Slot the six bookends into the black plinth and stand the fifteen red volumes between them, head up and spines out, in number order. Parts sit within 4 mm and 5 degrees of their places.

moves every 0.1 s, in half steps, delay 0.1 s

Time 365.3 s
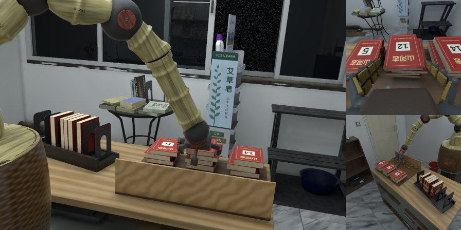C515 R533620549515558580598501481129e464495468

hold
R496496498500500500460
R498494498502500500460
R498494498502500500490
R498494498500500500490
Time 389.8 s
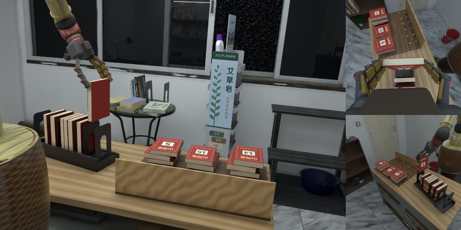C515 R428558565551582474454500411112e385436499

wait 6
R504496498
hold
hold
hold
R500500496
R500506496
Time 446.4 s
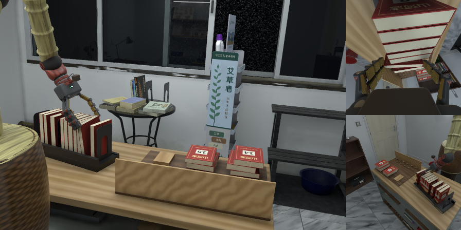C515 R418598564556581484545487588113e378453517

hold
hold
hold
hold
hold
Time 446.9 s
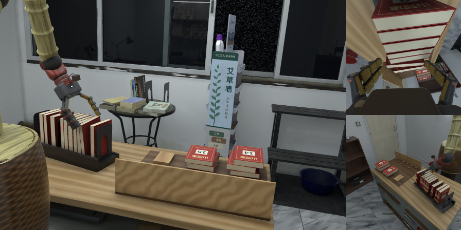C515 R418598564557581484545487588124e378453517

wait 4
R502496500
R504496504498500500500
R509496509494500505500
R513494513487500507500
R515490515485500509500
R511490511485500507500
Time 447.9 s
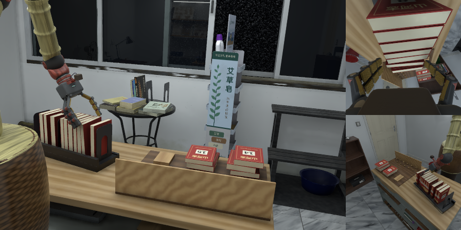C515 R419597567554581479545494589124e381455519

R507490505490500505500
R504488500
R504482496
R505476493500502502500
R516470495502504504500
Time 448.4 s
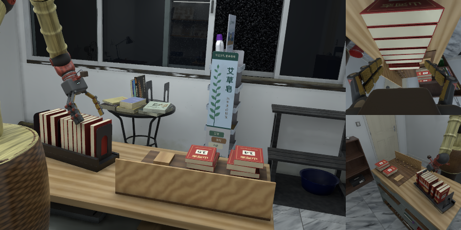C515 R420595568551582474545500589124e382454519

R527470491505508508500
R543474488507512511500
R557478483509516515500
R571486481512518519500
R580496476514522523500
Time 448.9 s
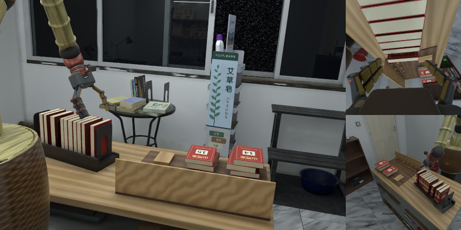C515 R429589566541587474554500584124e392448513

R588506476514526523500
R590512475516528523500
R590518477518528522500
R590518477520530520500
R588522476520530516500
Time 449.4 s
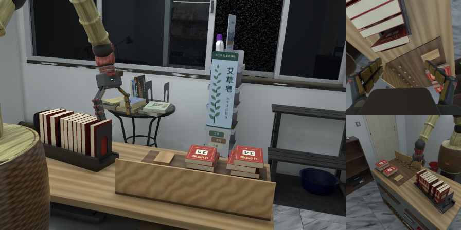C515 R451592560517596480571502570124e413448506

R584524476521530514500
R582526476523530512500
R582526478525530512500
R580526478527528509500
R576526479527528507500
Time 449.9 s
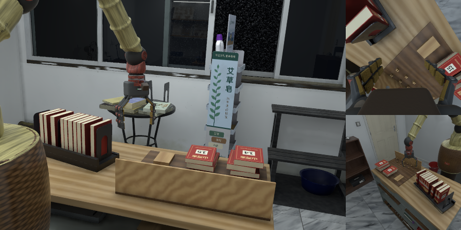C515 R473600555501600496587501549124e431452499

R573524481529528505500
R571522481531526505500
R571520481530526503500
R571520481530526503500
R569520483532524503500
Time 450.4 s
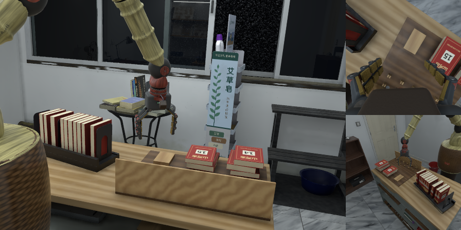C515 R492607551498598521597497526124e445456490

R567520482534522501500
R565518482534522501500
R565516482534522501500
R563514484536522501500
R563514486536520499500
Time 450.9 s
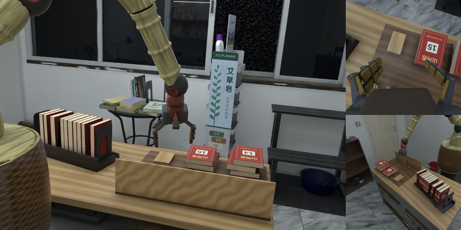C515 R509612547503588547600495505124e457465479

R561512486536520499500
R561510486538520500500
R557510487536518501500
R553510487534516499500
R545508490530514499500
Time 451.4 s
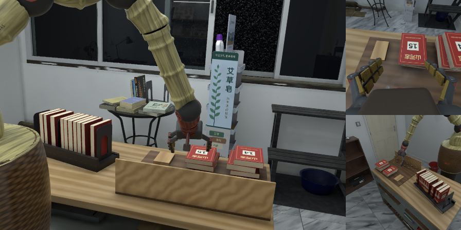C515 R524616543511573568599497487124e464476472

R535504491526512500500
R526500494520508498500
R514500497514504499500
R506498499508502499500
hold
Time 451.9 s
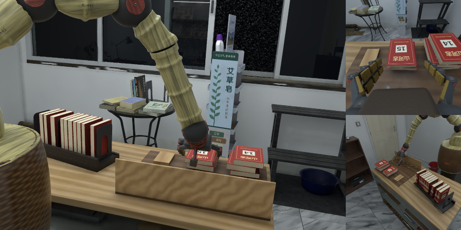C515 R533618541518558579598500478124e470486466

hold
hold
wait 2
R494496499
Re526488516
R494494501
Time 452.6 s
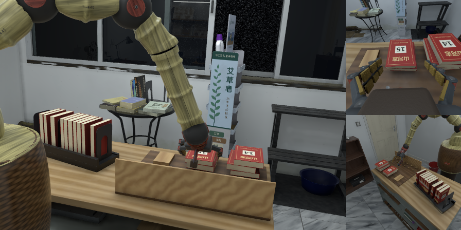C515 R533618541518557580597501478124e470487466

hold
hold
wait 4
R496502498500500500505
R494510501
R491524507
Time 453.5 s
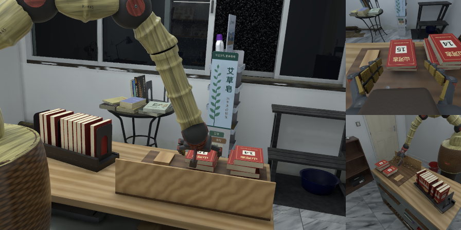C515 R533618542518557580597501478124e470487466

R491530513
R492536519
R496532522
R500526522
R502516520
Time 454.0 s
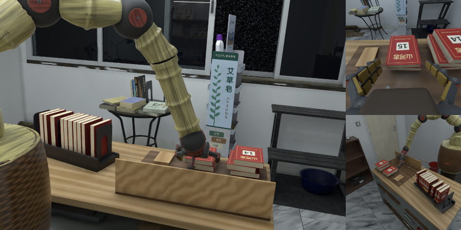C515 R531628546518558580598501478129e471496470

R502508516
R499504510
hold
hold
hold
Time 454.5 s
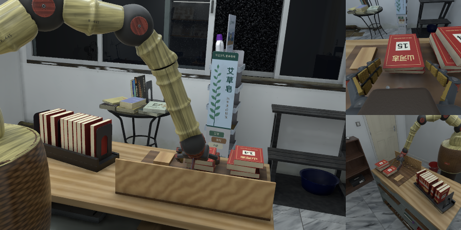C515 R532630549518557580598501478129e471498472

R498496498500500498460
R498496498500500498460
R498496500500500500460
hold
R498496498
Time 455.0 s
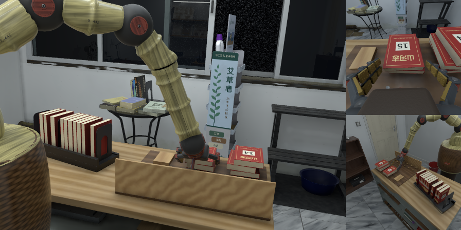C515 R532630549518558580598500478126e471498472

R498496496500500500460
R498496498500500500460
R496496498500500500460
R496496498500502500490
R496496498500500500490
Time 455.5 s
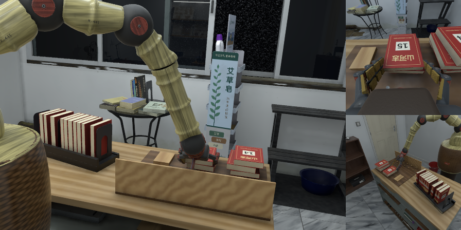C515 R532630549518558580597500477113e471498472

R498494498498500500490
R498490500496500500500
R498482500492500501500
R498474502486500503500
R499466506478500506500
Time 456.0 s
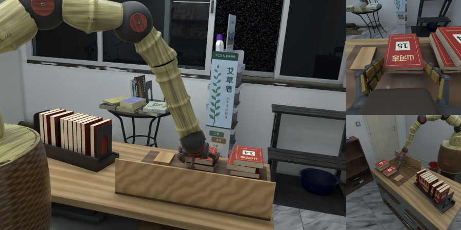C515 R532628550517562576597500478113e470494473

R499460508473500507500
R499452512469500507500
R499446514465500507500
R502446518465500509500
R502450520467500507500
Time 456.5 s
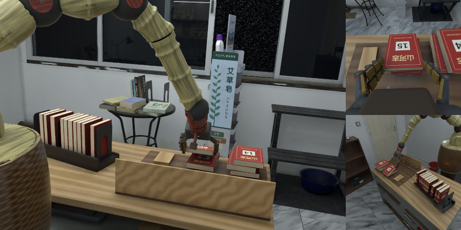C515 R533618553512582556597501478113e465479480

R502456522469500507500
R502456526467500507500
R504452526465500509500
R505448528465500507500
R502444526466500505500
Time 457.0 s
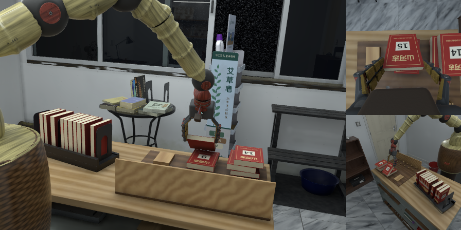C515 R534608559505596529598501478113e461477490

R490440525470500503500
R474436525474496502500
R454434522478492500500
R438432522482488500500
R420434520484484498500
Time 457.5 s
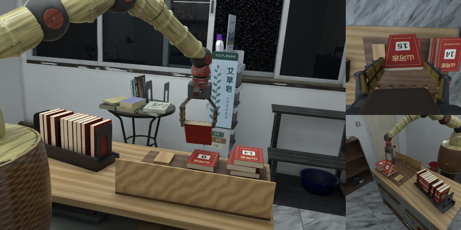C515 R527594566503600507598498483112e454474498

R403440519486480497500
R393444520487478495500
R389446519487476495500
R387446519487476495500
R385448519488476497500
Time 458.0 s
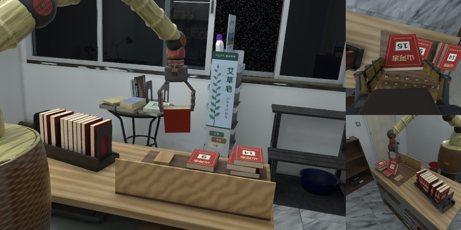C515 R505582571508600497600492500112e441462501

R385450519488478497500
R385452519485478495500
R385454519485478495500
R383454519487476495500
R383456519488476497500
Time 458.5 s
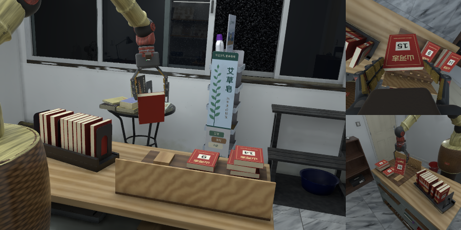C515 R475570577515598487597489523112e419449504

R383456519487476495500
R385456521487478495500
R385458519487478495500
R385456521488478497500
R385458521488478497500
